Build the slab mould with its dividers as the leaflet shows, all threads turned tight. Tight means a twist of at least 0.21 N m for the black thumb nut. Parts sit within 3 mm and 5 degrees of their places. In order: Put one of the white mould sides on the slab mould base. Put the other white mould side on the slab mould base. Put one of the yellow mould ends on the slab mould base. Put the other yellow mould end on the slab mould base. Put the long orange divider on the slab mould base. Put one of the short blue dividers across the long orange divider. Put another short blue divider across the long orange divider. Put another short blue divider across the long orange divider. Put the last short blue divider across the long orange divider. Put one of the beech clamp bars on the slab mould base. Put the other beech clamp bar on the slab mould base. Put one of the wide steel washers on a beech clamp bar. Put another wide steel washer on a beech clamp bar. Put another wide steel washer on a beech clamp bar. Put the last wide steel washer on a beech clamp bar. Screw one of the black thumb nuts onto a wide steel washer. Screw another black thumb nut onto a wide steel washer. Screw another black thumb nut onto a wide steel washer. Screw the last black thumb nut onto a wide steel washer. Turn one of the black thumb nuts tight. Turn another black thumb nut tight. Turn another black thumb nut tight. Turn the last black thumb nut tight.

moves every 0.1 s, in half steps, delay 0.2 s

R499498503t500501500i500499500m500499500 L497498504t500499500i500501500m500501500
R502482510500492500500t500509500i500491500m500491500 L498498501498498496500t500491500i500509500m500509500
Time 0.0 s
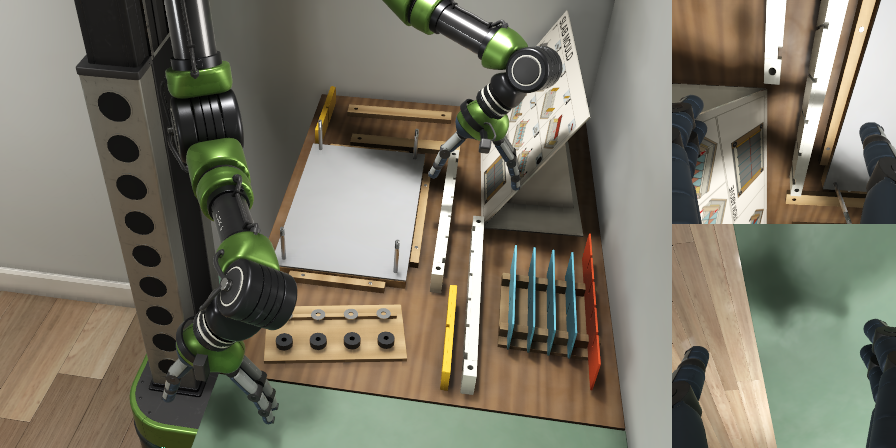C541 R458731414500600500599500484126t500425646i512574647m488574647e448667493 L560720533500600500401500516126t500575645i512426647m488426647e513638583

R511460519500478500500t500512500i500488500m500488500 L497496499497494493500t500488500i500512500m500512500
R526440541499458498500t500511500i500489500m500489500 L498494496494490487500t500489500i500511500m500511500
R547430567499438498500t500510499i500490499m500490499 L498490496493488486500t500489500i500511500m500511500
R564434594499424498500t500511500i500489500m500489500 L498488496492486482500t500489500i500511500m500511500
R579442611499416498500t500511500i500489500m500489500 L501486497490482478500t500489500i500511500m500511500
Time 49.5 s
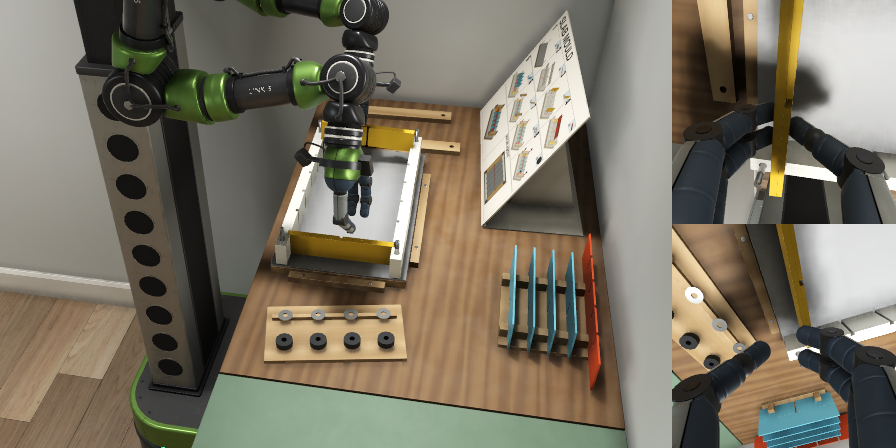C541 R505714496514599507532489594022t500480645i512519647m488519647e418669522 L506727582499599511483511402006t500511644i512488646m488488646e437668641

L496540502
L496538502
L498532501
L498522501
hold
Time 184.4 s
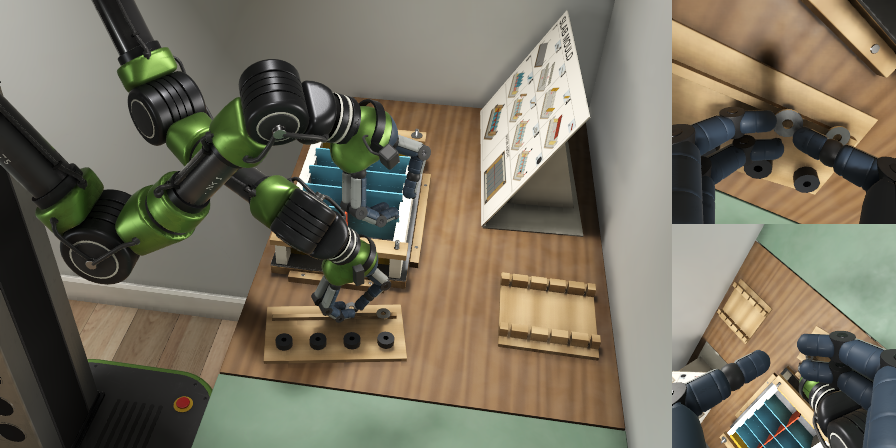C541 R520668445546589495425536444021t500481630i512518631m488519631e419684448 L504744470503600501592496538009t500515629i512486631m488493629e426680524

L498478505
L497456512
L496432529
L492422545501500502500
L488416574
L487416601501498502500
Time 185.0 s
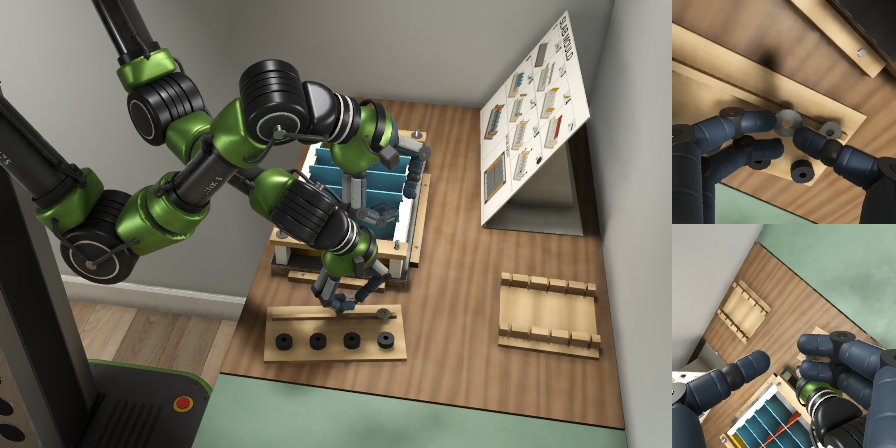C541 R520668445546589495425536444021t500481630i512518631m488519631e419684448 L504738472504600501592496538009t500515629i512486631m488493629e424682527

L483422629500492500500
L480430648500482500500
L477442659500472500500
L477450665501462502500
L478460667501454502500
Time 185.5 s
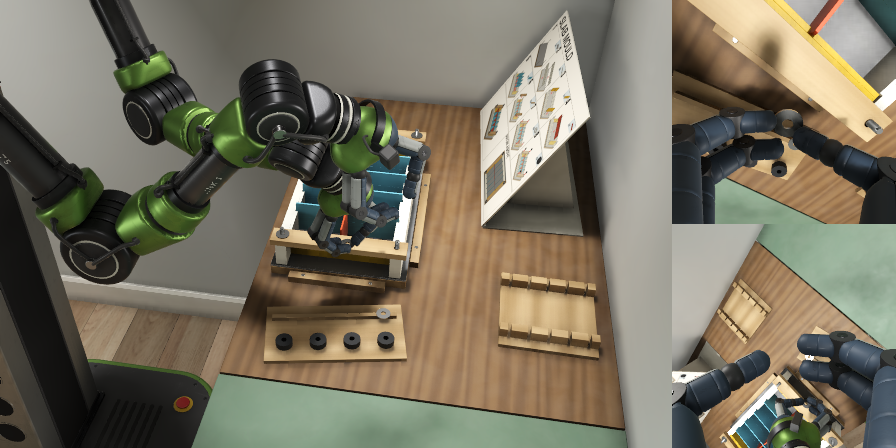C541 R520668445546589495425536444021t500481630i512518631m488519631e419684448 L501722494503600501590497543009t500515629i512486631m488493629e418689540

L478468667501448502500
L478476667502442499500
L476482668502438499500
L476488668502434499500
L478492667501432502500
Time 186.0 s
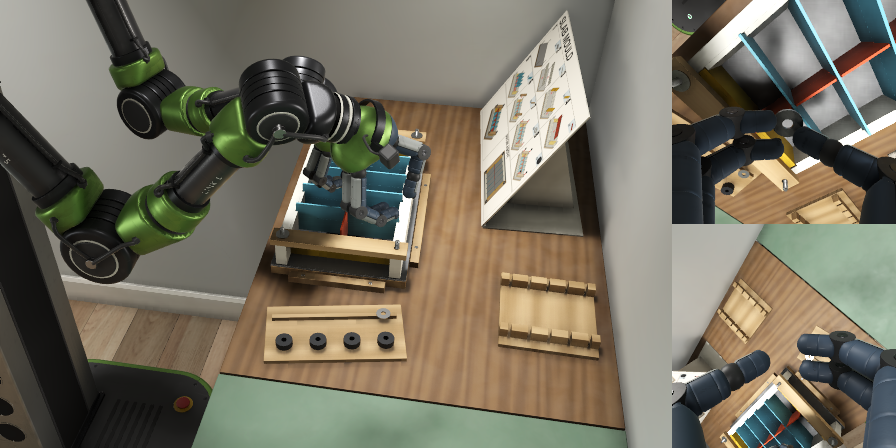C541 R520668445546589495425536444021t500481630i512518631m488519631e419684448 L497715527503600501571497570009t500515629i512486631m488493629e412693552

L478498667501430502500
L480504666503430501500
L479510664502428499500
L480516661502428499500
L479524651502428499500
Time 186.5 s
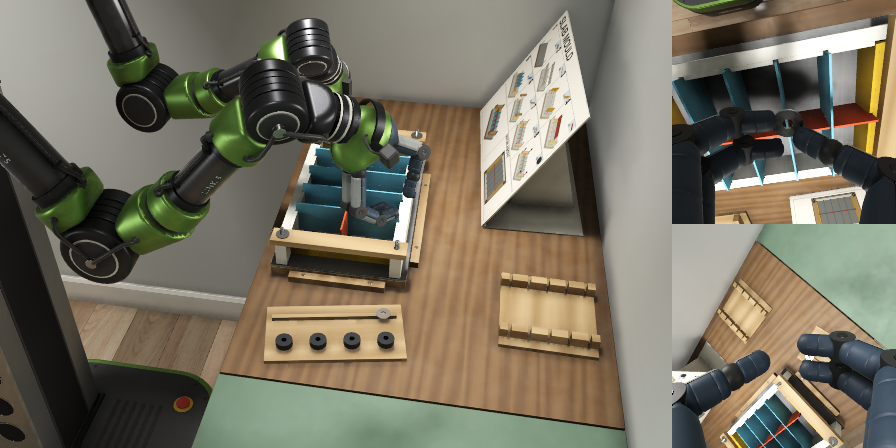C541 R520668445546589495425536444021t500481630i512518631m488519631e419684448 L493714557501600502537498593009t500515629i512486631m488493629e410695558

L482532636503434501500
L484540609503448501500
L488544578503462501500
L492534545502478499500
hold
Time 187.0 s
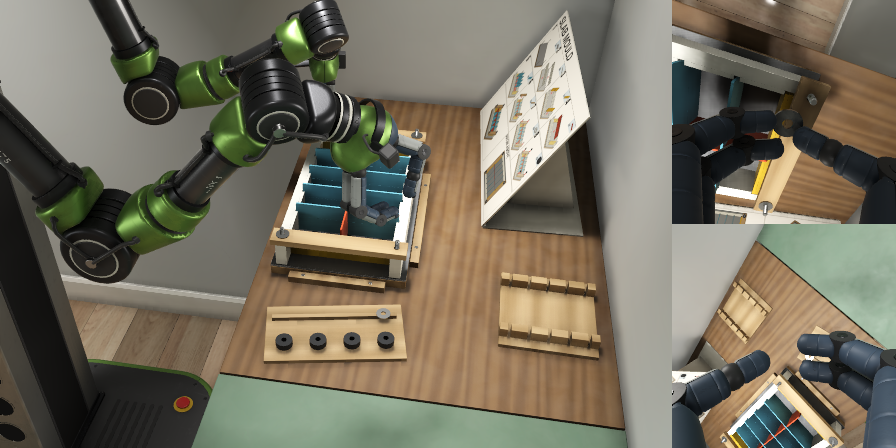C541 R520668445546589495425536444021t500481630i512518631m488519631e419684448 L490720588500600503488497599009t500515629i512486631m488493629e411695566

hold
hold
hold
hold
hold
L497498499
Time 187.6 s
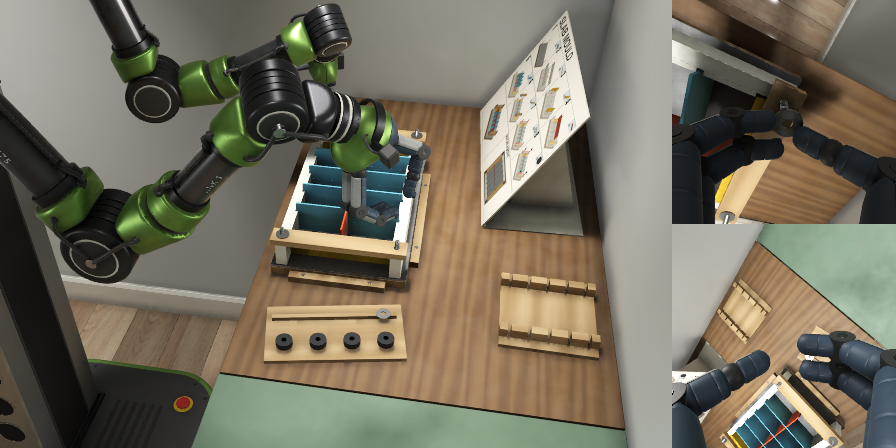C541 R520668445546589495425536444021t500481630i512518631m488519631e419684448 L489723592500600503482497598009t500515629i512486631m488493629e410695566

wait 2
L498508496
L498516496498500501500
L497522497
L497522497
L497518497
L497514497t500498500i500504498
L497512499
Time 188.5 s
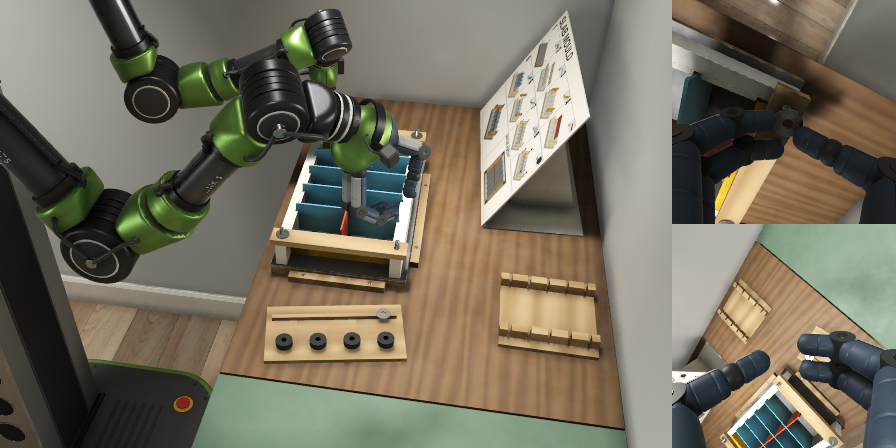C541 R520668445546589495425536444021t500481630i512518631m488519631e419684448 L489727591500600503482497598009t500515629i512486631m488493629e409695566

L497512499
L498514501
L498516501
L498516501
L497516499
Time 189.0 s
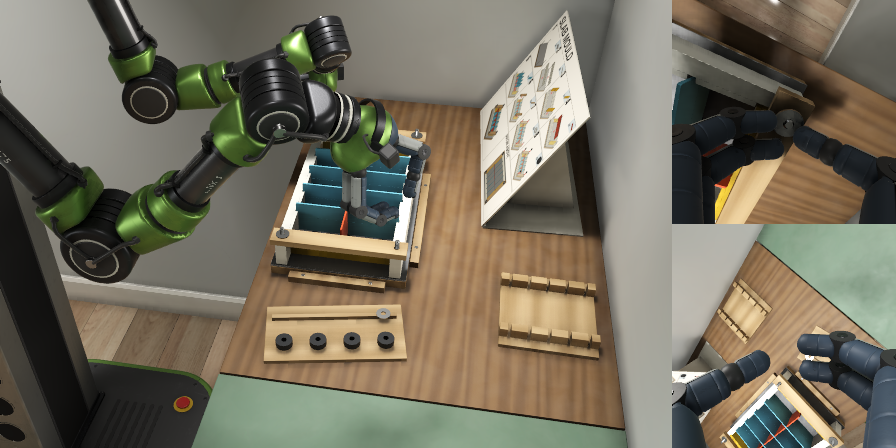C541 R520668445546589495425536444021t500481630i512518631m488519631e419684448 L489730591500600502482497598009t500516630i512486630m488493629e409695566

hold
L497506499
hold
hold
R497522512502504508500 Lt500499499i500502499
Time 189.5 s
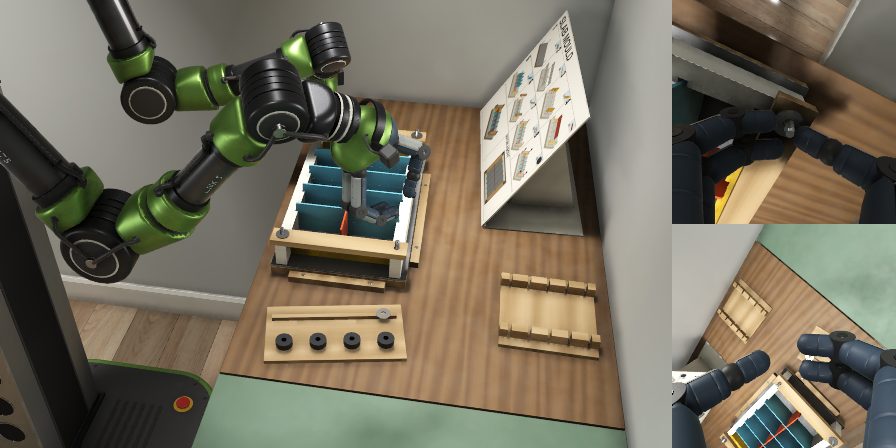C541 R520668445546589495425536444021t500481630i512518631m488519631e419684448 L489732591500600503481497598009t500516629i512486630m488493629e408695566

R497548526503506516500 Lt500500501i500501500
R497588541504510522500 Lt500502500i500498500m500498500
R496616548505510524500 L498498501t500503500i500497500m500497500
R496640553505510526500 L498484501t500505500i500495500m500495500
R495652555506510526500 L498464501i500497500
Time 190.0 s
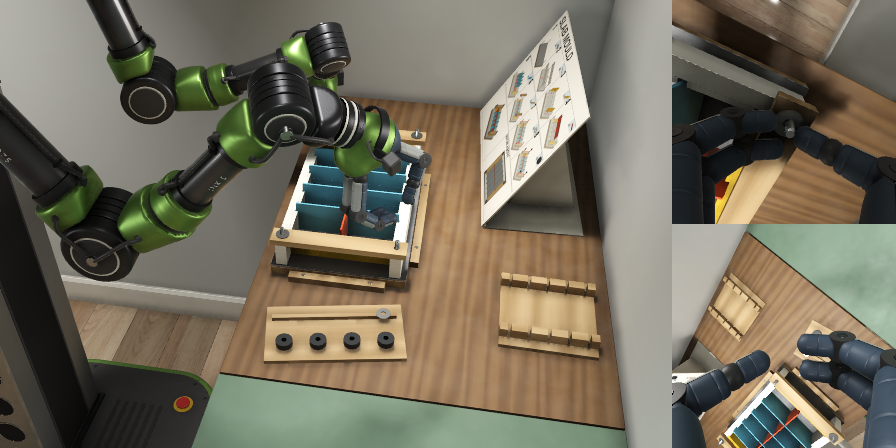C541 R520674448540591495422531446021t500481630i512518631m488519631e418684449 L489732591500600503482497598009t500516629i512486630m488493629e408695566

R495658555506510526500 L498440510500498496500i500498500m500492501
R495660555506510523500 L497424521501494493500t500500501m500493501
R494662554506510523500 L495416551503490488500t500499500m500494501
R495660551508510523500 L494416578505486482500
R494654549507510521500 L493426598507482477500m500498501
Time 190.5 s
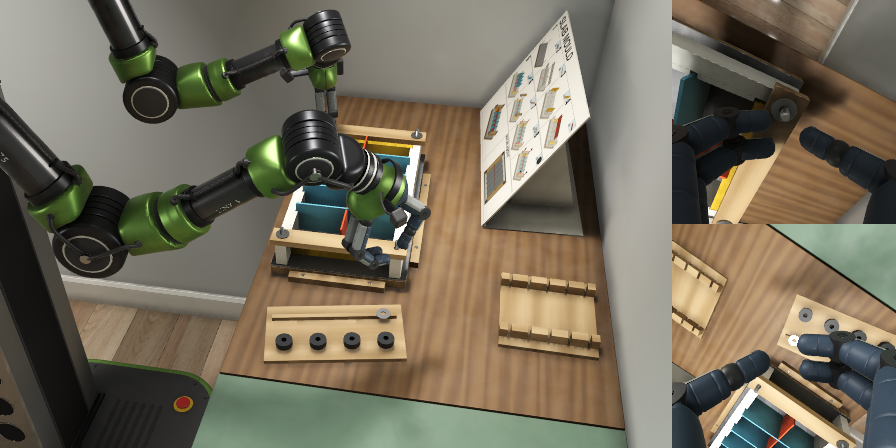C541 R519707460521598496413517454021t500481630i512518631m488519631e411688455 L489723593502600503480498598020t500520630i512482630m488484630e410695567

R493644543507510521500 L493440604509482476500
R494624534506508517500 L493466594508482479500
R496600524504506514500 L493488576508486483500
R498564514504504509500 L495502546506490489500
R499532507
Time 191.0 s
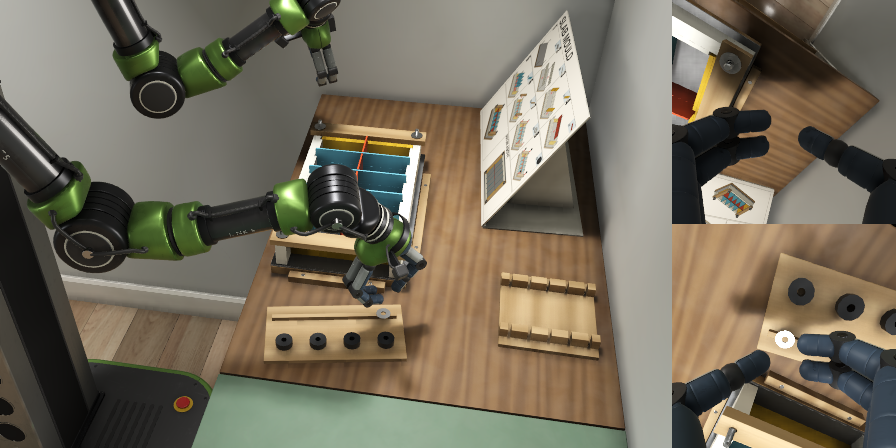C541 R518734469507600500409506460021t500481630i512518631m488519631e412688457 L489711610515599507470497595021t500520629i512482630m488482631e410695570

L496500506
R497502499 L498498501
hold
hold
hold
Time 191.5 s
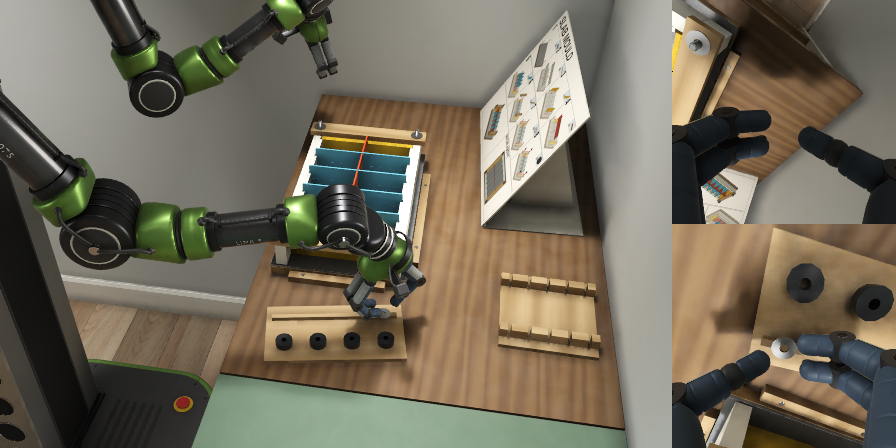C541 R518743471503600501408503462021t500481630i512518631m488519631e413687458 L488712616519598511465497594021t500520629i512482630m488482631e409695571

hold
R498498496
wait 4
R497512499
R496524502499500498500
R496532502
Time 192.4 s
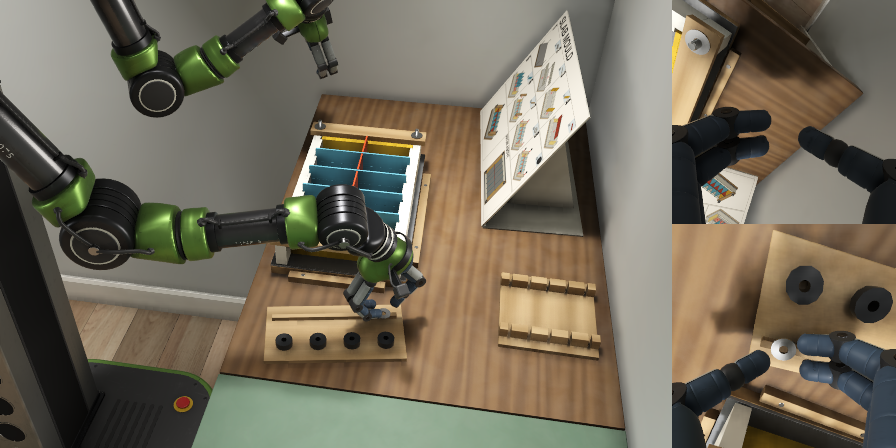C541 R518743470503600501408503462021t500481630i512518631m488519631e413687458 L488712616519598511465497594021t500520629i512482630m488482631e409695571

R496530502
hold
hold
hold
Rt500499500
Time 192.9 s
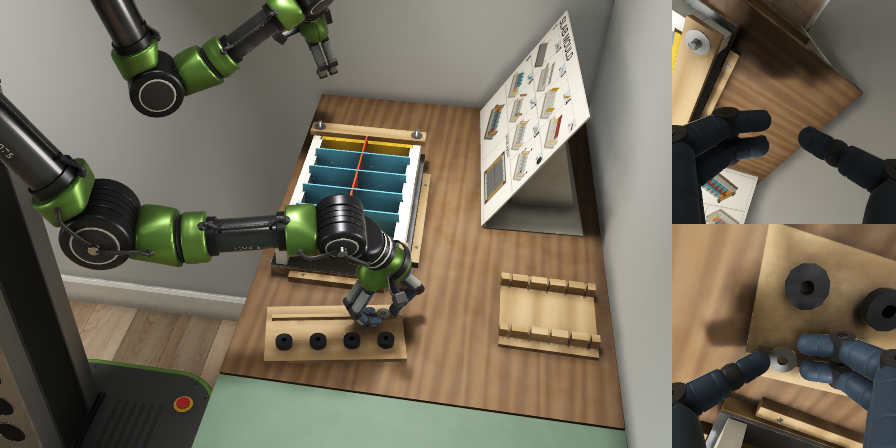C541 R518748471503600501408504462020t500481630i512518631m488519631e413687458 L488712616519598511465497594021t500520629i512482630m488482631e409695571

hold
R497502499
Rt500505500i500495500m500495500
hold
Ri500495500
Rt500504500i500495500m500495500
Rt500500501i500495500m500500501
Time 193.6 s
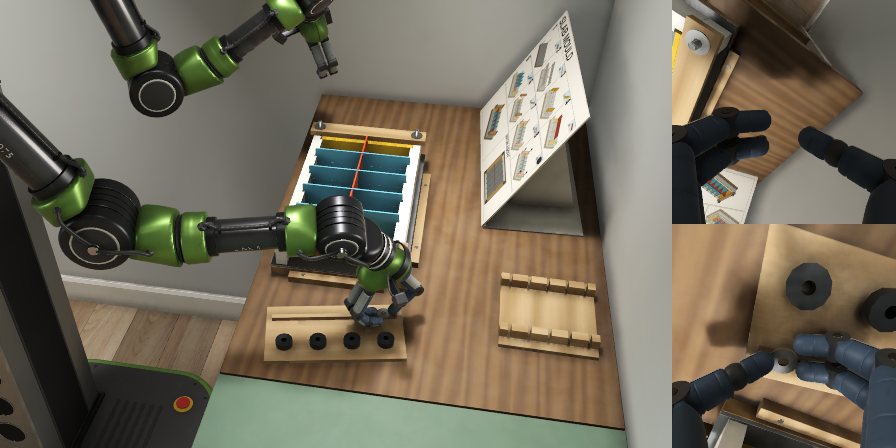C541 R518748471504600501408504462012t500485629i512514631m488515630e413687458 L488712616519598511465497594021t500520629i512482630m488482631e409695571

Ri500495500
Ri500495500
Ri500495500
Rt500501500i500500499m500499500
Rt500503499i500500499m500497499
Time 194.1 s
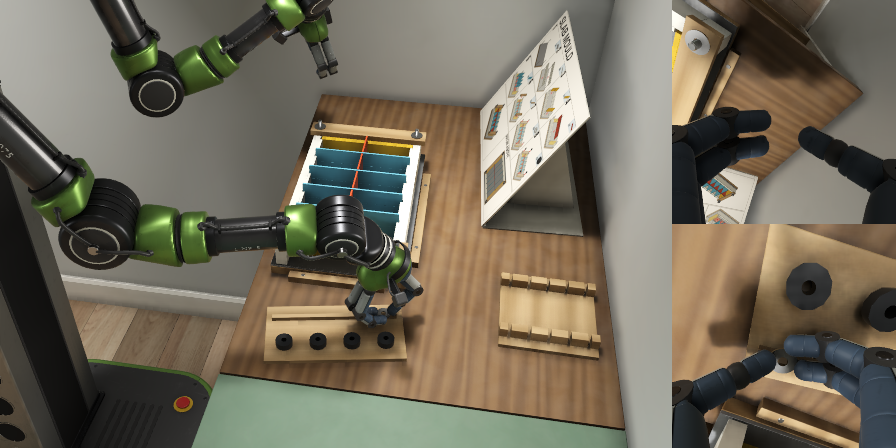C541 R518748471504600501408504462009t500485630i512508631m488515631e413687458 L488712616519598511465497594021t500520629i512482630m488482631e409695571

Rt500504498i500500499m500496498
Ri500499499
R496500500
R496492500
R496484500
R497476499
R499476498
hold
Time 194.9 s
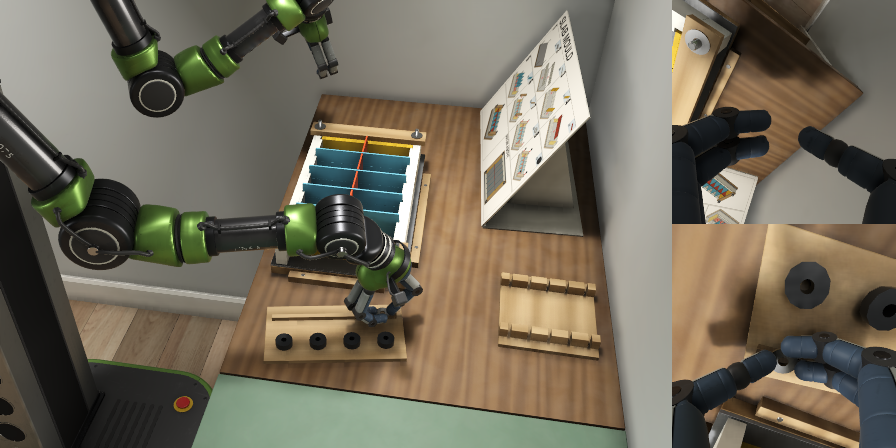C541 R517747471503600501408503462008t500486629i512507629m488515631e413687458 L489712616519598511465497594021t500520629i512482630m488482631e409695571

hold
hold
hold
R498476501500498500500
R499452503500496500500
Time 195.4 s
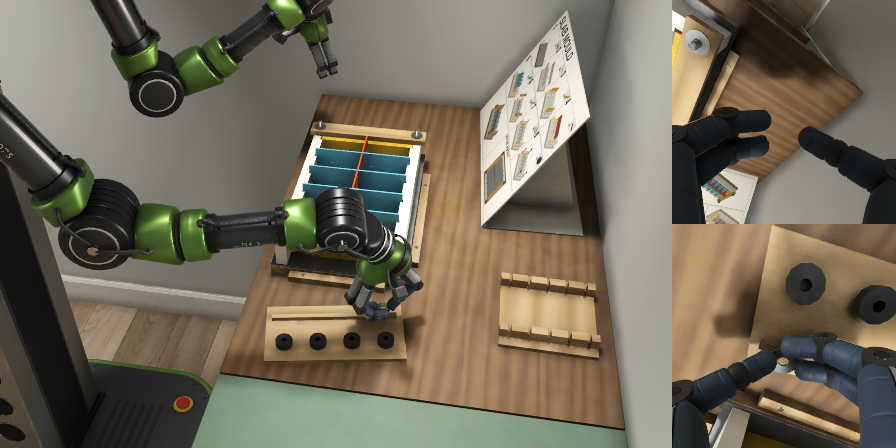C541 R518744471503600501408504462008t500486629i512507629m488515631e413687458 L488712616519598511465497594021t500520629i512482630m488482631e409695571

R501422513500494500500
R503406525500490500500
R510394550501482502500
R519396575501472502500
R525416596499466503500
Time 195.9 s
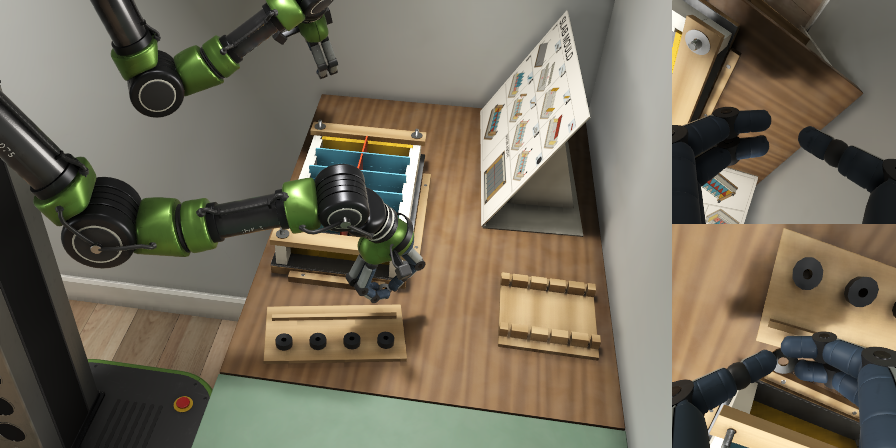C541 R518733473503600501409504458008t500486629i512507629m488515631e414687458 L488712616519598511465497594021t500520629i512482630m488482631e409695571

R526448605499464503500
R523486593499468503500
R517512569501474502500
R509518542500482500500
R502512519
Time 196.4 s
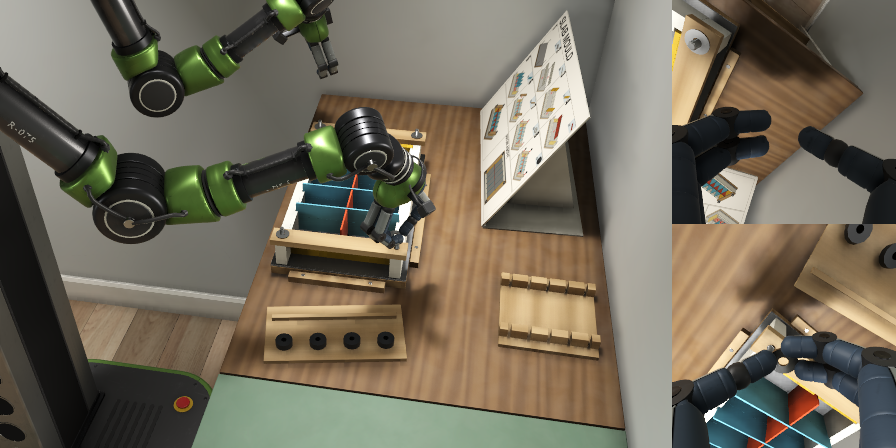C541 R523721491501600501421502439008t500486629i512507629m488515631e423680464 L489712616519598511465497594021t500520629i512482630m488482631e409695571

hold
hold
hold
R497508499
R498516496
R498522496499500498500
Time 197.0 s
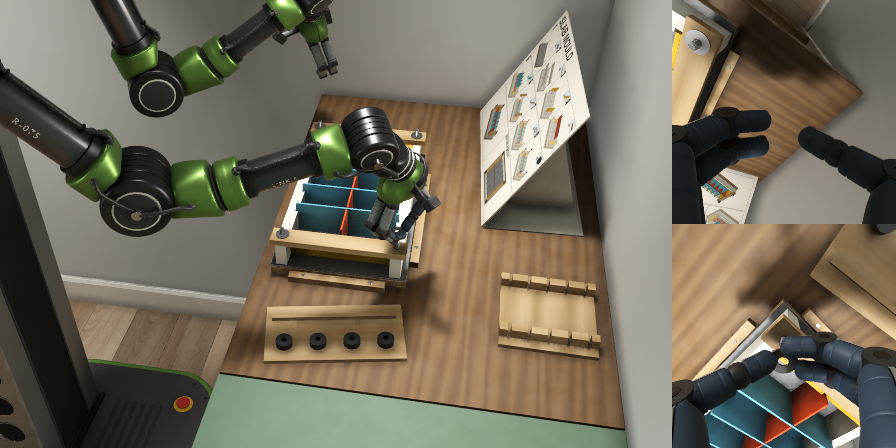C541 R524723495502600501424502435008t500486629i512507629m488515631e426679466 L488712616519598511465497594021t500520629i512482630m488482631e409695571

R498522496
R497518499
R497516499
R497512499
R497510499
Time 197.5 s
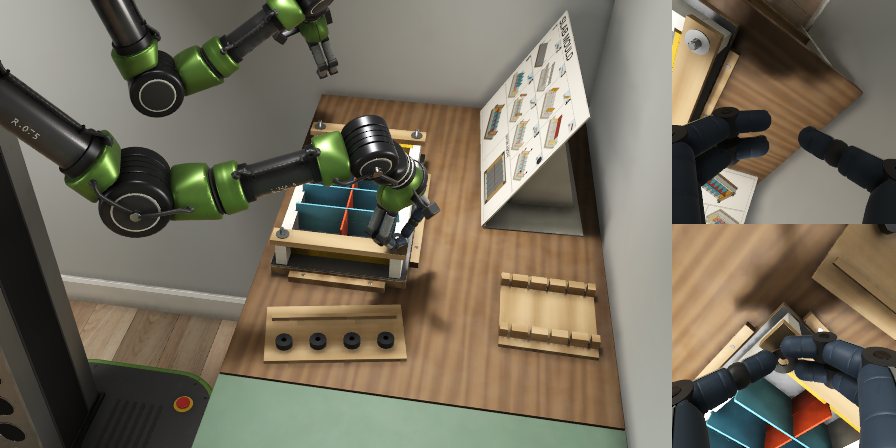C541 R524727495502600500424502435008t500486629i512507629m488515631e425679466 L488712616519598511465497594021t500520629i512482630m488482631e409695571

R497512497
R497514497
R497518497
R497516499
R497512499
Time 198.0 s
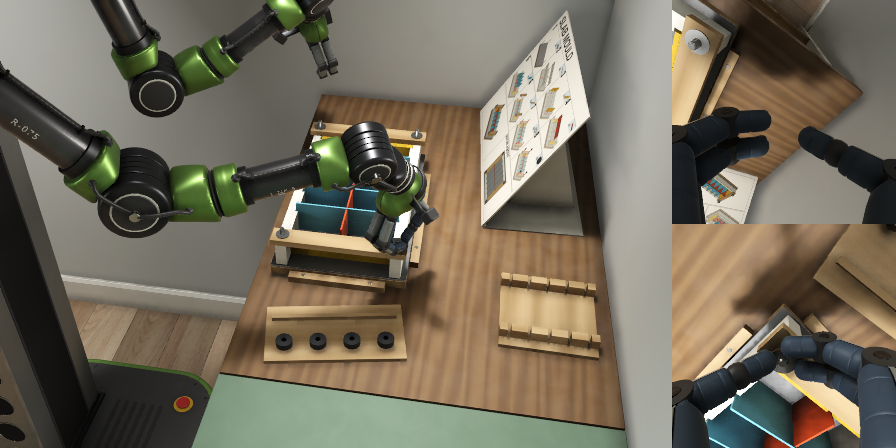C541 R524730495502600500424502435008t500486629i512507629m488515631e425679466 L488712616519598511465497594021t500520629i512482630m488482631e409695571

hold
hold
hold
hold
Rt500502499m500496498
Rt500501500m500499500
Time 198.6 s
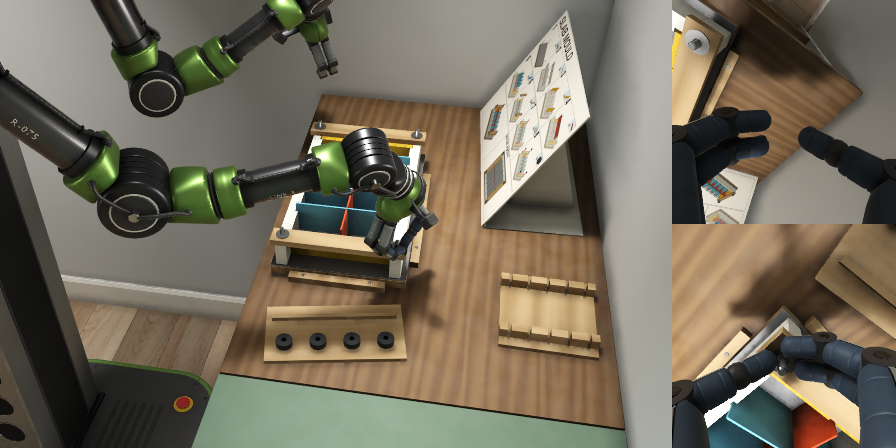C541 R524732495502600500424502435008t500486629i512507629m488515631e425679466 L488712616519598511465497594021t500520629i512482630m488482631e409695571

Rt500499500i500501500m500501500
Rt500498500i500502500m500502500
Rt500496500i500504500m500504500
Rt500494500i500505500m500506500
Rt500494501i500509501m500506500
Rt500494501i500508501m500505500
hold
Ri500504501m500501500
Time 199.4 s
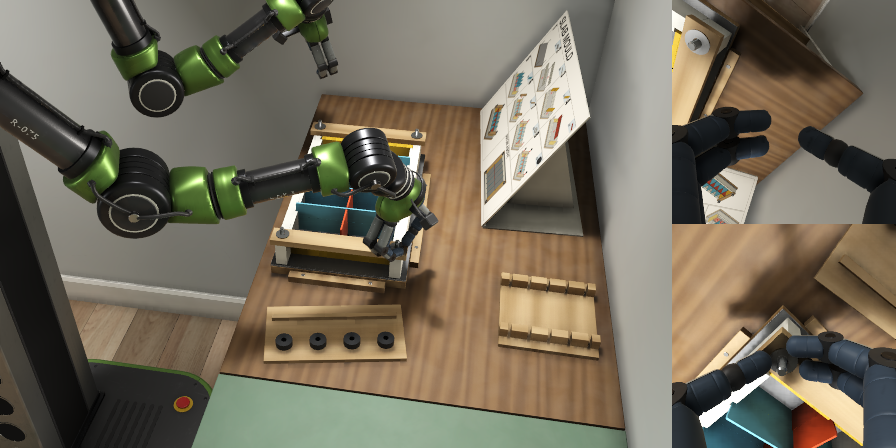C541 R524732495502600500424502435017t500481629i512512629m488519631e425679466 L488712616519598511465497594021t500520629i512482630m488482631e409695571

R499498498t500500501m500497500
R499488498t500501500i500499500m500498500
R499474498t500504499i500498499m500497499
R499462498t500504498
R497456499t500501500i500501500m500498500
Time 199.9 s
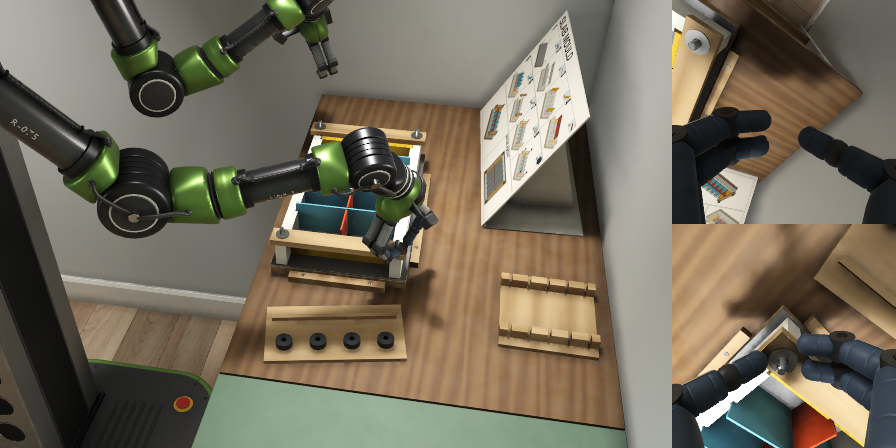C541 R524732495502600500424502435023t500479629i512518631m488520631e425679466 L488712616519598511465497594021t500520629i512482630m488482631e409695571

R497466499
R497478499
hold
hold
hold
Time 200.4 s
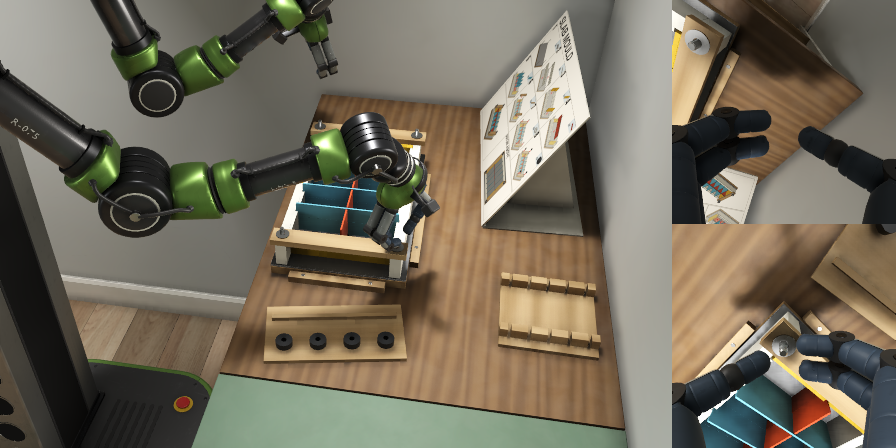C541 R524725495502600500424502435020t500481629i512518630m488518631e425679466 L488712616519598511465497594021t500520629i512482630m488482631e409695571

Rt500499501i500501501m500501501
Rt500495505i500507507m500507507
Rt500476516i500524516m500523516
Rt500456517i500543516m500543516
Rt500454511i500548509m500548509
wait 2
